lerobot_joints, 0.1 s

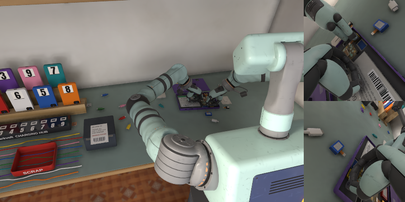R joints 96 66 -86 104 128 -45 -27, 525 -101 6, 1 6 -100, 14 99 6, 0, tips 14 35 89, 16 42 90, 6 37 55. L joints 89 32 -61 71 124 -77 -26, 575 -29 1, 0 -1 -100, 13 99 -1, 0, tips 15 -34 86, 17 -46 87, 5 -37 61. Torso joints 126. Base. Camera -176 375 683, 75 -18 -63, -23 -97 1
{"right_j1.pos": 95.8, "right_j2.pos": 66.2, "right_j3.pos": -86.2, "right_j4.pos": 103.8, "right_j5.pos": 127.9, "right_j6.pos": -44.9, "right_j7.pos": -27.1, "right_grip.pos": 0, "right_thumb_x.pos": 14.4, "right_thumb_y.pos": 34.8, "right_thumb_z.pos": 89.2, "right_index_x.pos": 16.2, "right_index_y.pos": 42.5, "right_index_z.pos": 90.1, "right_middle_x.pos": 5.7, "right_middle_y.pos": 37.0, "right_middle_z.pos": 55.0, "left_j1.pos": 88.5, "left_j2.pos": 32.3, "left_j3.pos": -61.3, "left_j4.pos": 71.0, "left_j5.pos": 124.2, "left_j6.pos": -77.4, "left_j7.pos": -26.4, "left_grip.pos": 0, "left_thumb_x.pos": 15.2, "left_thumb_y.pos": -33.6, "left_thumb_z.pos": 86.2, "left_index_x.pos": 16.6, "left_index_y.pos": -45.7, "left_index_z.pos": 86.7, "left_middle_x.pos": 5.5, "left_middle_y.pos": -36.7, "left_middle_z.pos": 60.5, "t1.pos": 126.2, "forward.pos": 0.0, "left.pos": 0.0, "turn_left.pos": 0.0}

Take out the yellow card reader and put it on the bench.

{"right_j1.pos": 96.3, "right_j2.pos": 66.3, "right_j3.pos": -85.9, "right_j4.pos": 103.7, "right_j5.pos": 128.4, "right_j6.pos": -45.6, "right_j7.pos": -26.7, "right_grip.pos": 10, "right_thumb_x.pos": 14.4, "right_thumb_y.pos": 23.8, "right_thumb_z.pos": 90.6, "right_index_x.pos": 14.3, "right_index_y.pos": 54.1, "right_index_z.pos": 91.4, "right_middle_x.pos": 5.7, "right_middle_y.pos": 36.3, "right_middle_z.pos": 61.0, "left_j1.pos": 87.6, "left_j2.pos": 31.7, "left_j3.pos": -61.7, "left_j4.pos": 70.2, "left_j5.pos": 123.3, "left_j6.pos": -77.0, "left_j7.pos": -27.4, "left_grip.pos": 2, "left_thumb_x.pos": 15.0, "left_thumb_y.pos": -29.0, "left_thumb_z.pos": 90.3, "left_index_x.pos": 15.4, "left_index_y.pos": -50.7, "left_index_z.pos": 92.0, "left_middle_x.pos": 5.5, "left_middle_y.pos": -36.8, "left_middle_z.pos": 60.2, "t1.pos": 125.1, "forward.pos": 0.0, "left.pos": 0.1, "turn_left.pos": 0.0}
